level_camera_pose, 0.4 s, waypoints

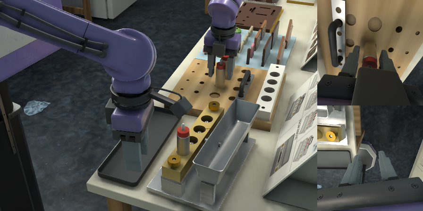R -54 528 604, 0 100 1, -22 1 -98, 37. L 162 651 1105, 0 100 0, -93 0 37, 44. Base. Camera 724, -2 57 82, 100 3 0
R486632401500600501478501402037 L541663526500600500407500537044 B500500500

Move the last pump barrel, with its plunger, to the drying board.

L540652524500600500407500537044
